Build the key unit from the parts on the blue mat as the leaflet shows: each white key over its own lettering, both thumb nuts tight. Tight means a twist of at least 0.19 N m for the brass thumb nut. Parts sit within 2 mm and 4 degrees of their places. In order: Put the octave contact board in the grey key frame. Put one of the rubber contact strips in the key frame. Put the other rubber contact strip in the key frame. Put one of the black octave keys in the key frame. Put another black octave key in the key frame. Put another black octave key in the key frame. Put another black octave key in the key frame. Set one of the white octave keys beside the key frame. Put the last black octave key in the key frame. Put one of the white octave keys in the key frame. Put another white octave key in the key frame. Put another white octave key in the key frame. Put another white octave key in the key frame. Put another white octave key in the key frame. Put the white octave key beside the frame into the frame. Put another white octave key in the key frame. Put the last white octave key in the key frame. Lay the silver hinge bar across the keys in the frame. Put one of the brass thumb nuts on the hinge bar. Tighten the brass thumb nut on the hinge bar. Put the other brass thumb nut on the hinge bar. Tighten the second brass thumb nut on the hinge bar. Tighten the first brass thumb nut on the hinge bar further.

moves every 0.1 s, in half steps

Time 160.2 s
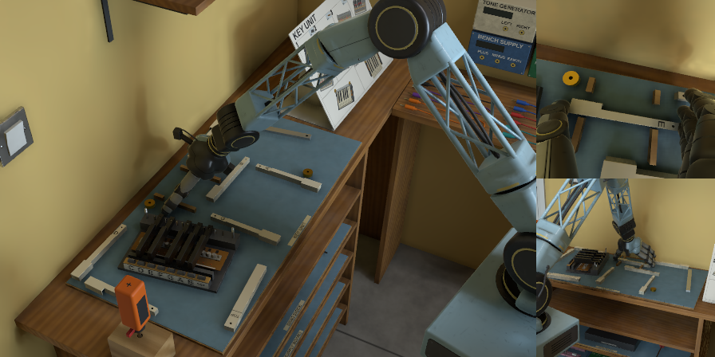C542 R448795582449582527535491593152t500400672i530598673m500595675r470600673e563658537

R500478497
R496456486
R495440469500498500500
R492432442500494500500
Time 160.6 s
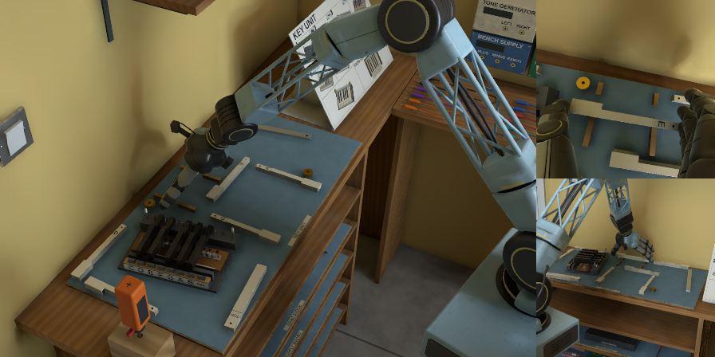C542 R448786578449582526534491593152t500401672i530598673m500595675r470600673e566655536

R490434420500492500500e528464474
R486448398501490498500e514466462
R482466389501490498500
R482484384498490499500
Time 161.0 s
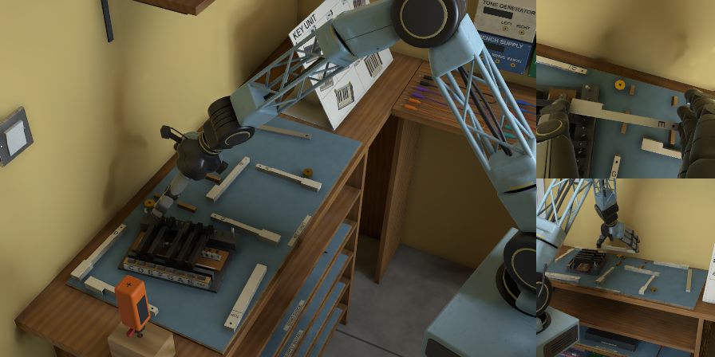C542 R445777561448582524529490595152t500401672i530598673m500595675r470600673e569647528

R482494384498490499500
R483500385500490500500
R483502385500490500500e480488443
R485506392500490500500
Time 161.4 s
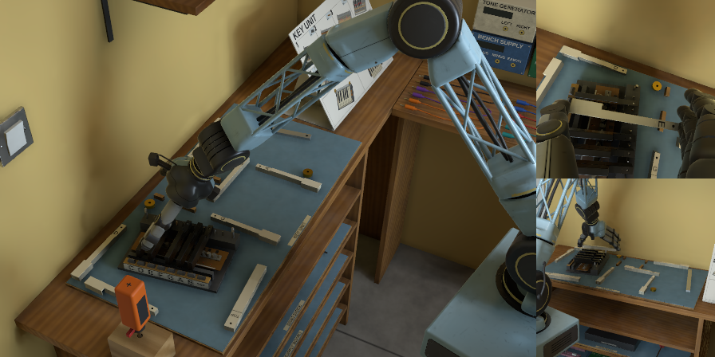C542 R441777535446582520522491597152t500401672i530598673m500595675r470600673e565644515

R488512410500492500500
R490516436500494500500
R494514458500496500500
R499508483
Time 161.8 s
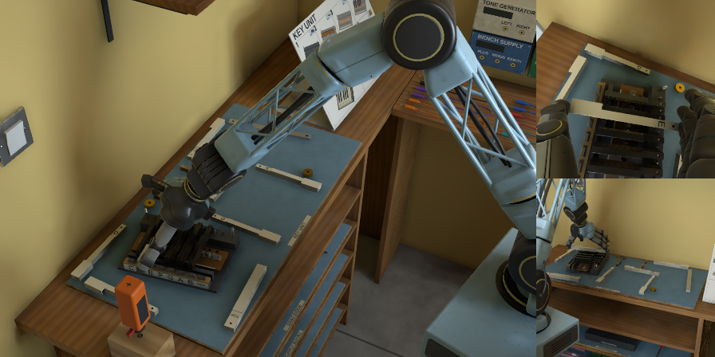C542 R439779523446582518518490598152t500401672i530598673m500595675r470600673e562644507

hold
Rt500503502r500493503
hold
hold
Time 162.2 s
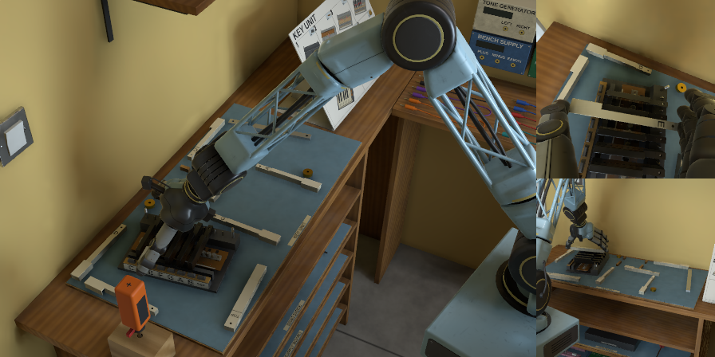C542 R439780523445582518518490598152t500400672i530598673m500595675r470600673e561644506

R501500498499498502500
R504502495499498504500
R504504495
R501508493
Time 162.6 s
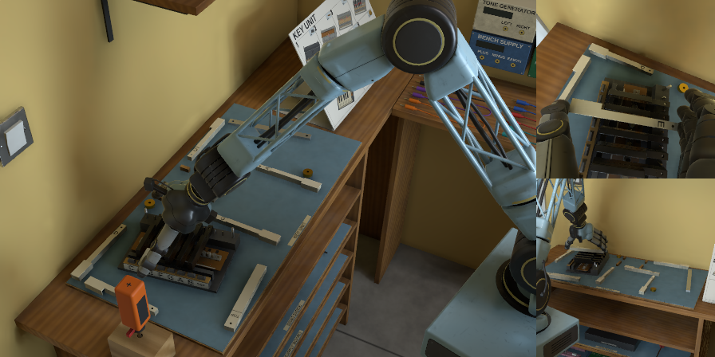C542 R439780522444581517517491598152t500400672i530598673m500595675r470600673e561643503

R500516500
R502524504
R501528498
R500526500
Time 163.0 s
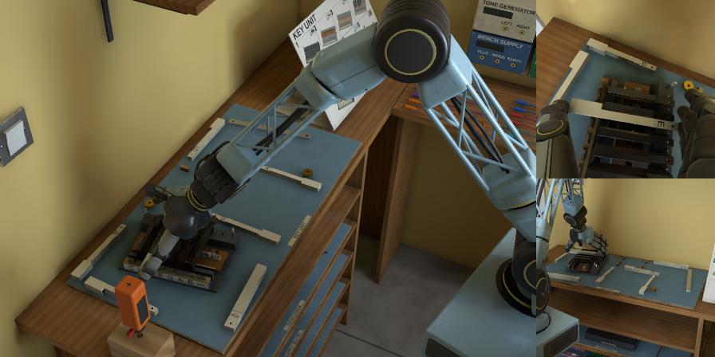C542 R439785522444581517517491598152t500400672i530598673m500595675r470600673e558644499

R500520500e478508455
R500512500
hold
hold
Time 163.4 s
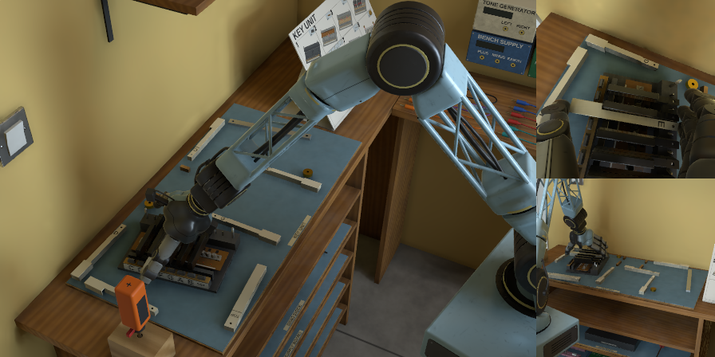C542 R439787522444581517517491598152t500400672i530598673m500595675r470600673e554646493

hold
Rt500502501r500496502
Rt500501500r500501500
Rt500499500i500501500m500501500
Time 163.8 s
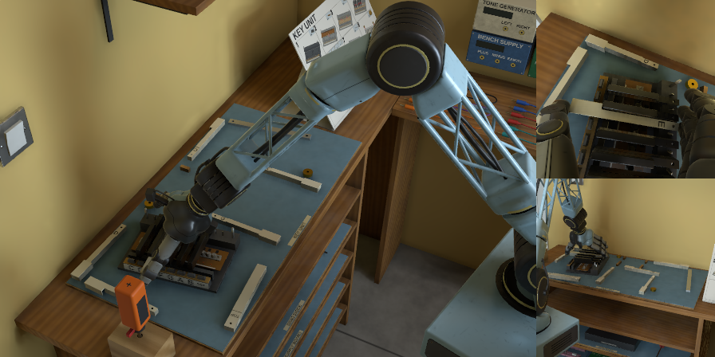C542 R439787522444581517517491598152t500400672i530598673m500595675r470601672e554646493

Rt500499499i500501499m500501499r500501499
Rt500498499i500502499m500502499
Ri500502499r500501499
Rt500496497i500504497m500504497r500504497
Rt500495497m500504497r500503498
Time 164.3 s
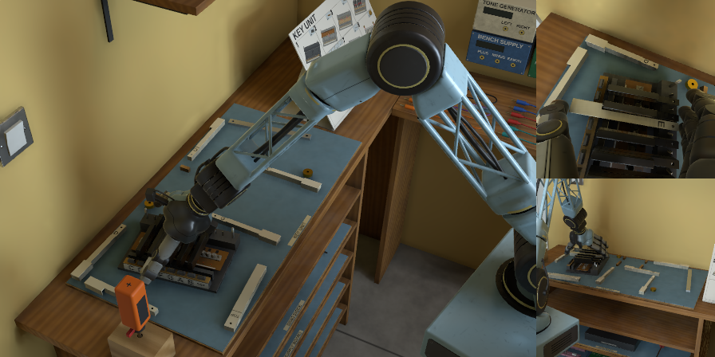C542 R439787522444581517517491598152t500398671i530600672m500596674r470602671e554646493

Rt500496497i500502498m500505497r500501499
Ri500501500m500504498r500499500
Rt500500499
Rm500502499
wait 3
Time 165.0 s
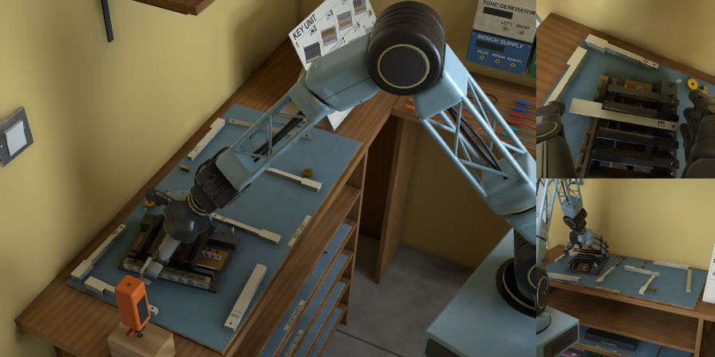C542 R439787522444581517517491598152t500395668i530603671m500603670r470603670e554646493

hold
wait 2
Re502500510
Re503500515
Re504500520
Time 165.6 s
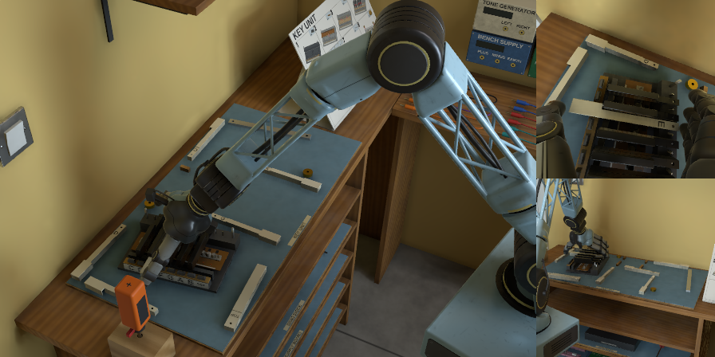C542 R439787522444581517517491598152t500395668i530603671m500603670r470603670e555646494

Re504502520
Re506502524
Re505502528
Re507502532
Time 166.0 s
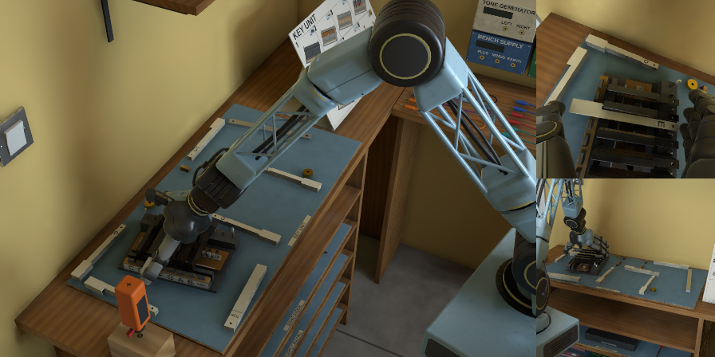C542 R439787522444581517517491598152t500395668i530603671m500603670r470603670e556646499

Re507504535
Re508504536
Re508506539
Re508506539
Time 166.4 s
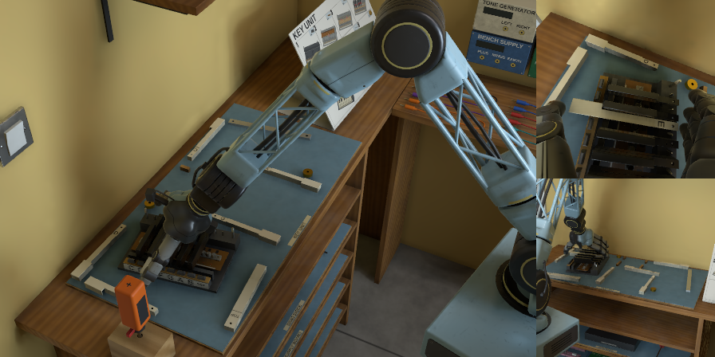C542 R439787522444581517517491598152t500395668i530603671m500603670r470603670e557647506

Re509508542
R499498502e509508542
Re509510542
Re509510542
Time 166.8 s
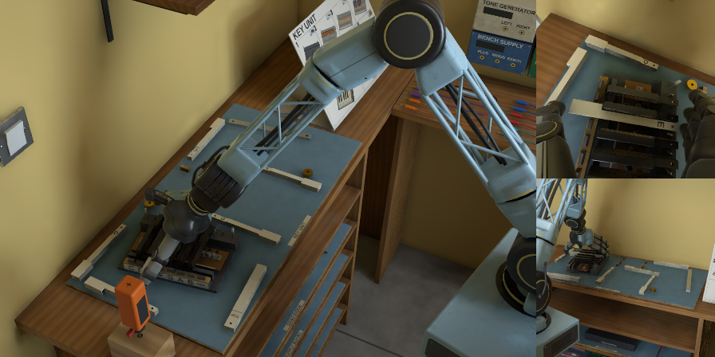C542 R439787522444581517517491598152t500395668i530603671m500603670r470603670e559648514

Re510512543
Re509514545
Re509514545
Re509516545
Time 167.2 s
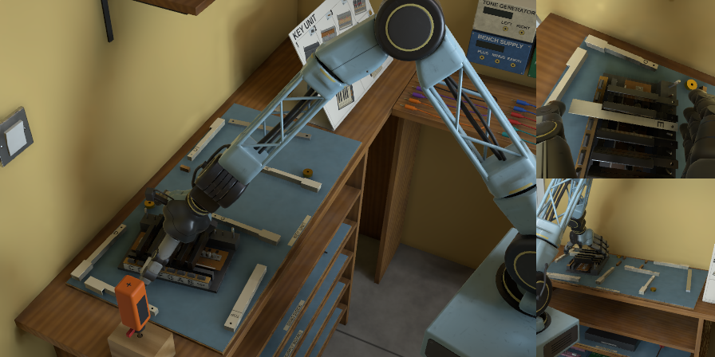C542 R439787522444581517517491598152t500395668i530603671m500603670r470603670e561651522

Re509518545
Re510520546
Re509520548
Re509524548
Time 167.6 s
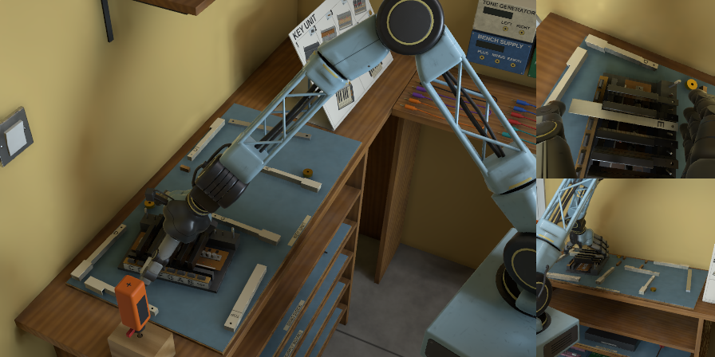C542 R439787522444581517517491598152t500395668i530603671m500603670r470603670e562655531

Re509524548
R500500500e509528548
Re509528548
Re511532549
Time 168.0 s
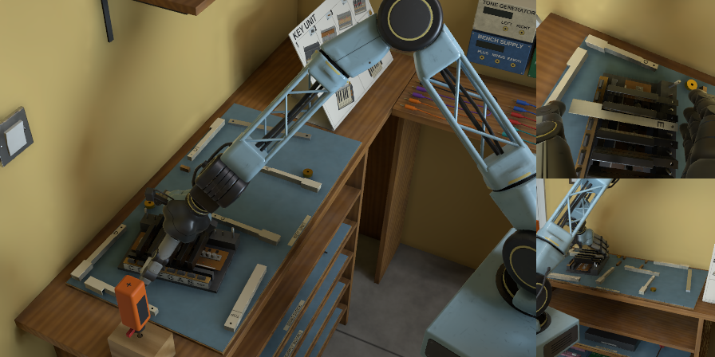C542 R439787522444581517517491598152t500395668i530603671m500603670r470603670e564660541

Re511534549
R500500500e509536548
Re509536548
R500500500500500503500e509540548
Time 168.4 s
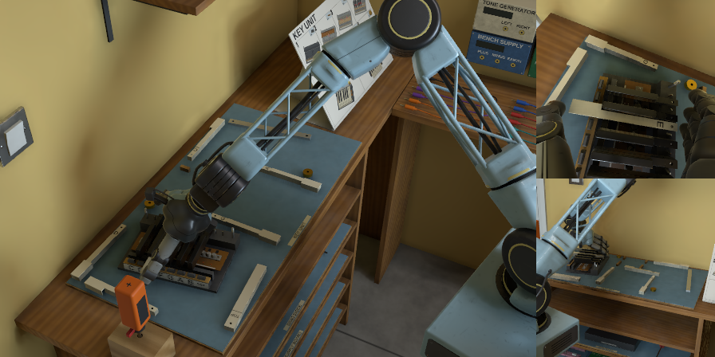C542 R439787522444581517517491598152t500395668i530603671m500603670r470603670e566667550

R500500500e508544549
Re508546546
Re506546545
Re506550542
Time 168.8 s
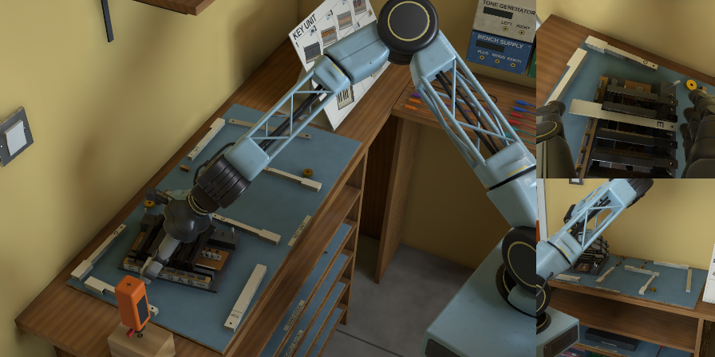C542 R439787522443581517517491598152t500395668i530603671m500603670r470603670e567676559

Re506552542
R500500500e504556541
R499490502e506538529
R499480502e508510512
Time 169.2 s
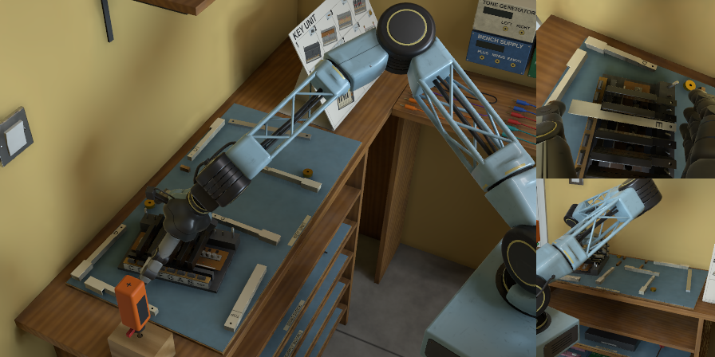C542 R439786522444581517517491598152t500395668i530603671m500603670r470603670e569685567

R501458498e513482498
R501438498e518466492
R497424500495498503500e530470499
R489422504486496509500e539486516
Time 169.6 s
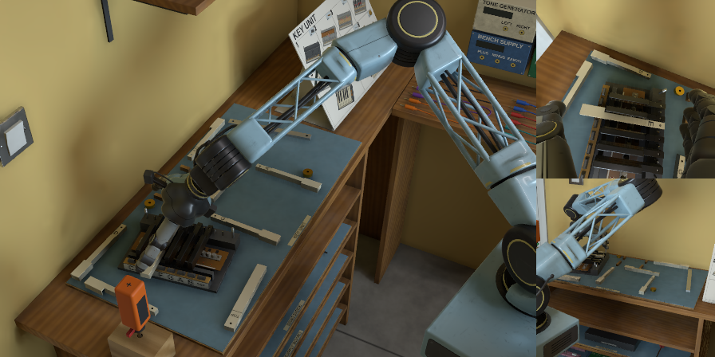C542 R439774522442580515517494598152t500395668i530603671m500603670r470603670e572681566

R472438508473494519500e546522542
R453458512458494530500e544568568
R434480515453496536500
R423492515461500533500
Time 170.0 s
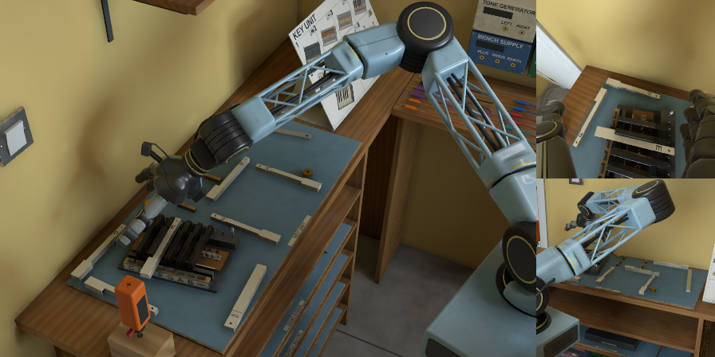C542 R430766524430571496513518597152t500395668i530603671m500603670r470603670e580690576

R414502510482510524500
R408514505506522511500e421536472
R412526500527530500500e393526444
R425538498541534493500e380540433
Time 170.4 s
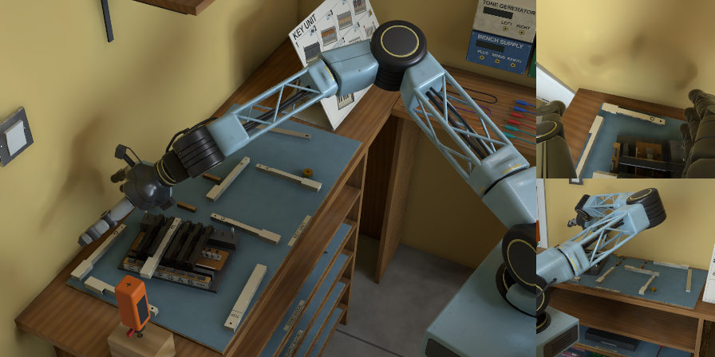C542 R411769526424565509525516595152t500395668i530603671m500603670r470603670e567699573

R438550499546536490500e377566431
R453560499542532489500e389586438
R469572497532524491500e414574447
R484568500520514496500e445548463
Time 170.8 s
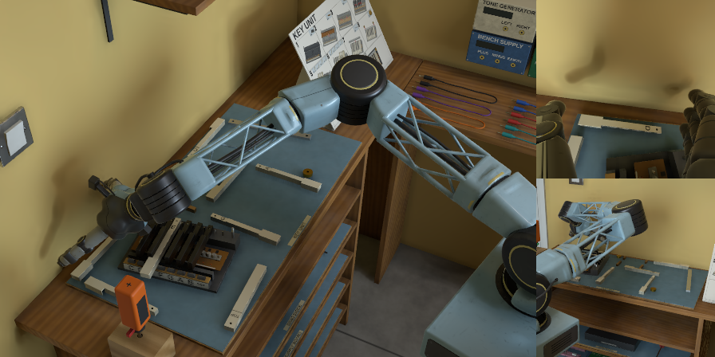C542 R403780526433565535541493591152t500395668i530603671m500603670r470603670e547713562

R493552499511506499500e472528481
R498528499
R501514498
R501502498
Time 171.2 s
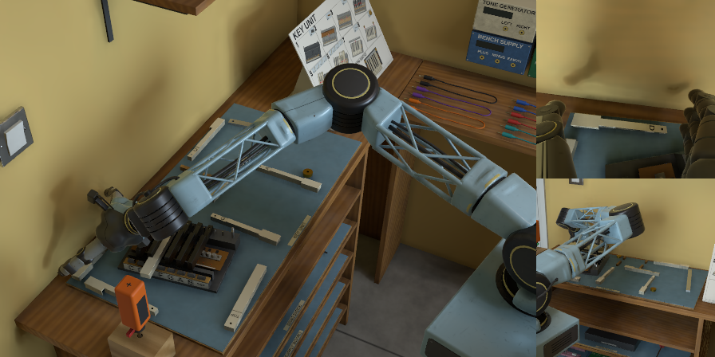C542 R402787526434564540543488589152t500395668i530603671m500603670r470603670e543717559

hold
hold
R500508500
R501518498500502500500
R500532497
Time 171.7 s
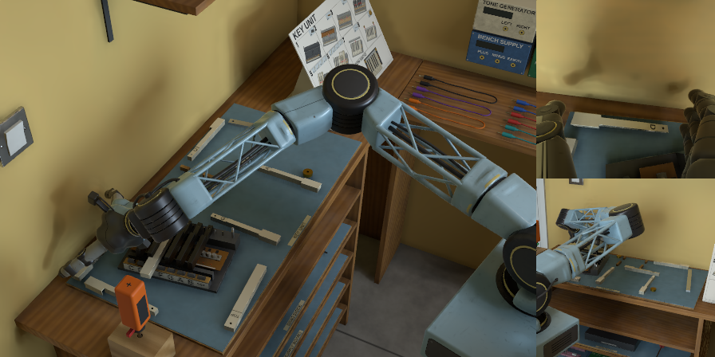C542 R403788526435564540543488589152t500395668i530603671m500603670r470603670e543718559

R500538497
R500534500
R500526500
R500512500
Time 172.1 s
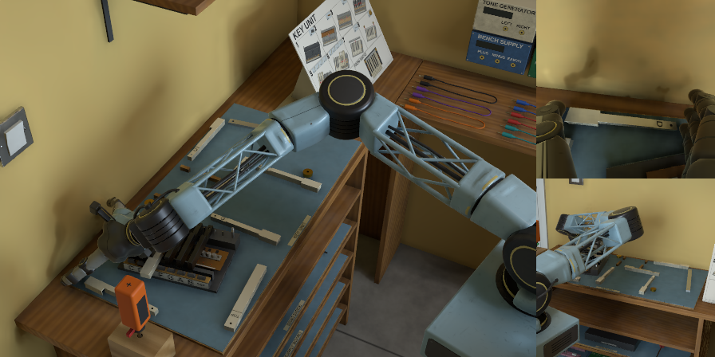C542 R403795526435564541544488589152t500395668i530603671m500603670r470603670e541721559

hold
hold
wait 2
Rt500501501i500496503m500497502r500498502
Rt500504503i500494503m500496503r500496503
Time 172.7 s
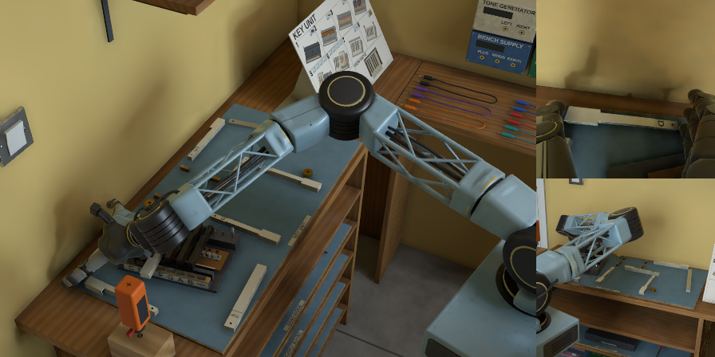C542 R403796526435564541544488589152t500395668i530601672m500602671r470603671e541722559

R500500500t500503503i500494504m500496503r500495503
Rt500503503i500496503m500496503r500494504
Rt500505503m500496502r500495503
Rt500504502i500499500m500499501r500499501
Rt500504502m500499500r500499500
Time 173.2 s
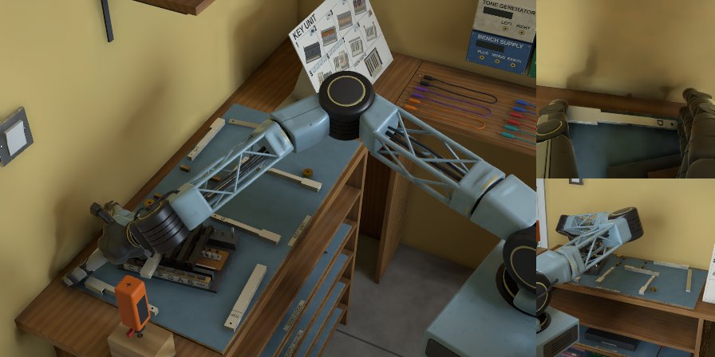C542 R403796526435564541544488589152t500399671i530596675m500597674r470600673e541721559

hold
Rt500505502i500498501m500497501r500495502
Rr500494503
Rt500504502
hold
Rr500494503
R500498500
R500488500
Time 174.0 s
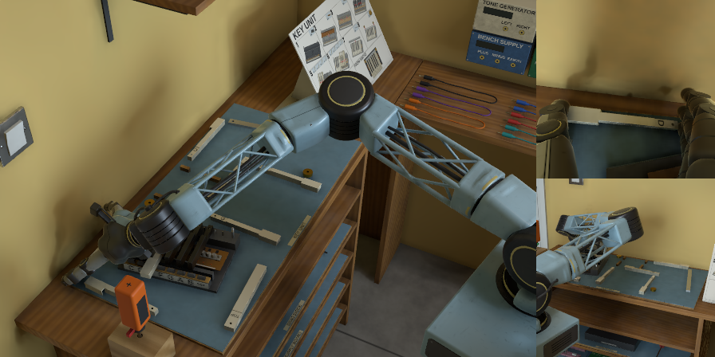C542 R403795526435564541544488589152t500400671i530594676m500595675r470600673e541721559

R501474498
R508448499500498500500
R520428499500496500500e525460514
R548412499500492500500e549446532
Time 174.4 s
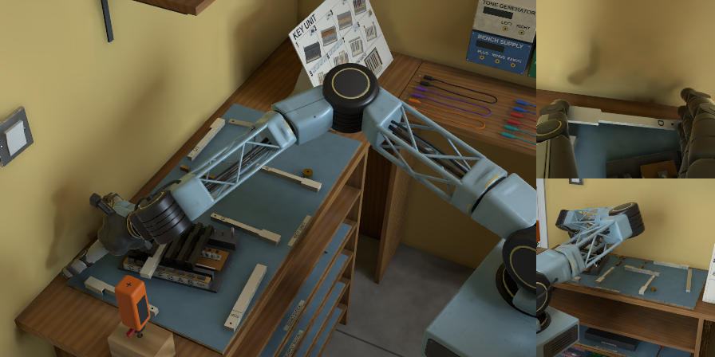C542 R403789526434564540543488589152t500400671i530594676m500595675r470600673e544716560

R575414499500488500500e573438547
R596430499500482500500e589436556
R603460497498480499500e592454559
R598500497500482497500e583482556
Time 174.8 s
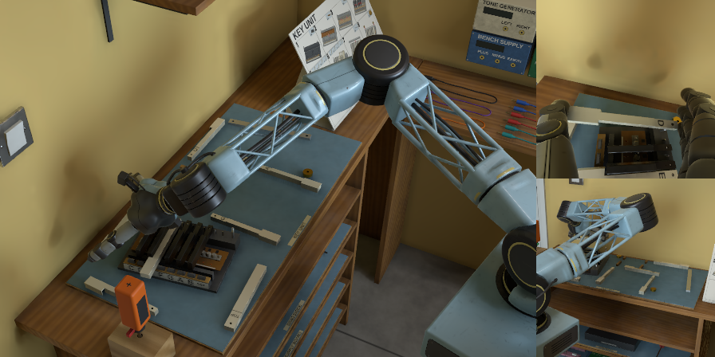C542 R421773525430563533533488594152t500400671i530594676m500595675r470600673e560705570

R585530500500484500500
R555544500500490500500e542526537
R528536501r500493503e517540526
R507522498
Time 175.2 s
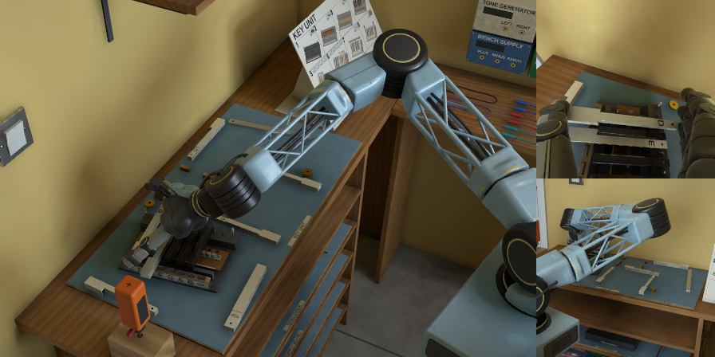C542 R433778524427563528526488596152t500400671i530594676m500595675r470600673e569708578

hold
R500500500
hold
hold
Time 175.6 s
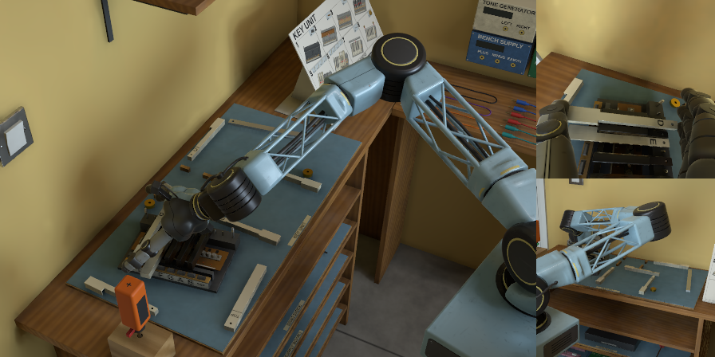C542 R433780524428563528526488596152t500400671i530594676m500595675r470600673e569710578

R498498499499498502500e503514505
R498498499497498503500e505532512
R500504500e504542514
R500508500e501542511
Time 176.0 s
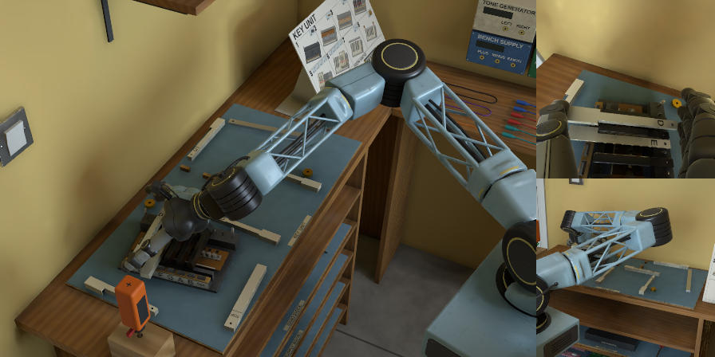C542 R433780524427563526525489596152t500400671i530594676m500595675r470600673e570715580

R500516500e498544509
R500520500e498546509
R500526500e498550509
R500524500e499546507
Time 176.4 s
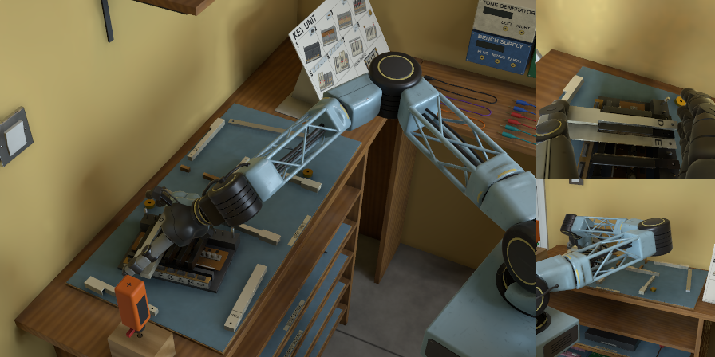C542 R433785524427563526525489596152t500400671i530594676m500595675r470600673e569724582

R500520503e499534504
R500512500
R500504500
hold
